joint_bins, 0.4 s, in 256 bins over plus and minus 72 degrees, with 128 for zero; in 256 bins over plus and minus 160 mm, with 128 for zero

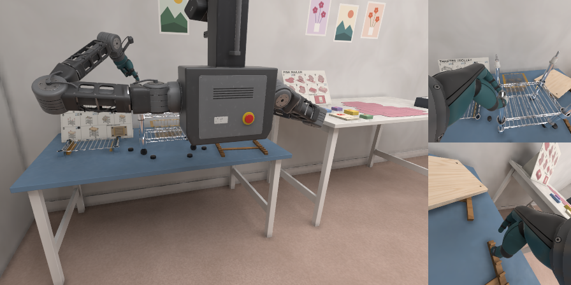R joints 20 65 -30 129 29 -102 92, 454 -367 94, 2 0 -100, 63 -78 1, 25, tips 15 19 124, 15 75 126, 6 44 74, -10 40 66. L joints 93 92 -58 125 102 -72 59, 432 307 414, 8 -52 -85, -99 -17 1, 8, tips 15 -31 124, 15 -63 125, 7 -45 63, -10 -43 55. Torso joints 126. Base. Camera -858 323 529, 89 -30 -34, -31 -95 2

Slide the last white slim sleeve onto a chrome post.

128 128 128 128 128 128 128 67 128 128 128 128 128 128 128 128 128 128 128 128 125 131 126 131 127 133 127 0 128 128 128 128 128 128 128 128 128 128 128 128 128 128 128 128
